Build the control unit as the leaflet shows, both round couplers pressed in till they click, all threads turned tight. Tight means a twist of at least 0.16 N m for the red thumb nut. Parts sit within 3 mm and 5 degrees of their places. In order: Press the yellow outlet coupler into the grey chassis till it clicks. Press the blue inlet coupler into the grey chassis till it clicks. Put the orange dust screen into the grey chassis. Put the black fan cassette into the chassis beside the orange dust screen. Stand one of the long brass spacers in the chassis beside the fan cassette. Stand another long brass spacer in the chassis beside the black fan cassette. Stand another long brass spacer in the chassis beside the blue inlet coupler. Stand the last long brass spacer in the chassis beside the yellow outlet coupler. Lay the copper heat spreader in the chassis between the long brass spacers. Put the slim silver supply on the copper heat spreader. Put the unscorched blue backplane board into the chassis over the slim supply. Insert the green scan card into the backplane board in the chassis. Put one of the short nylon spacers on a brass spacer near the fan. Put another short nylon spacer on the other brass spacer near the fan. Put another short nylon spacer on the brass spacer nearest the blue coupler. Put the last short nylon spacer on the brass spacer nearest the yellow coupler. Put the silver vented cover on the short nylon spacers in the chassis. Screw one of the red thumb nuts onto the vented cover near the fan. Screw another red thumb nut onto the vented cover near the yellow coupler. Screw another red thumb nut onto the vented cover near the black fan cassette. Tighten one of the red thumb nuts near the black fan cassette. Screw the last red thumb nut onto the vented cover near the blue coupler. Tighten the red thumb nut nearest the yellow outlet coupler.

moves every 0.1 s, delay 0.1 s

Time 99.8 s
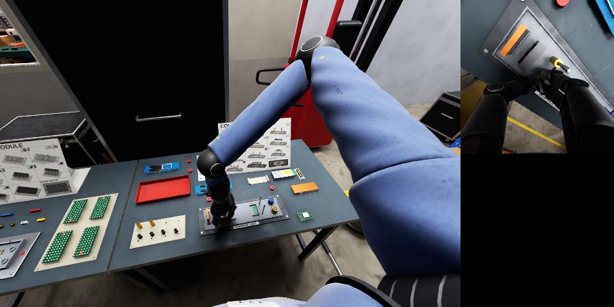C544 R487680339505600506565492576001t500487677i515511679m485508678e557532381 E488543

Rt500496500i500505500m500505500
Ri500505500m500507501
Ri500502500
Rm500503500
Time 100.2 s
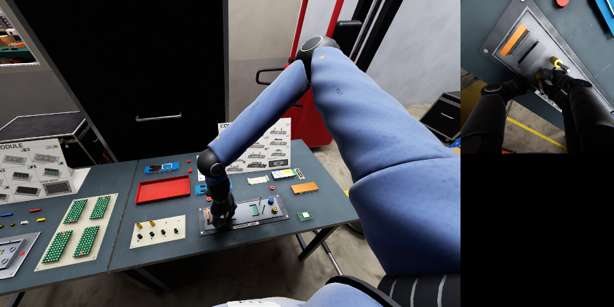C544 R487680339505600506565492576010t500483677i515516679m485514678e557532381 E488543

hold
hold
hold
R499492499
R499483498
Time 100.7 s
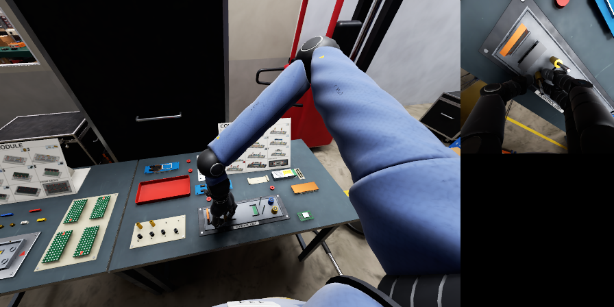C544 R487679339505600506565492576012t500482677i515517679m485517678e557531381 E488543

R500475498
R500470498
R498466499
R494465498500502500500t500497500i500503500m500503500e505471493
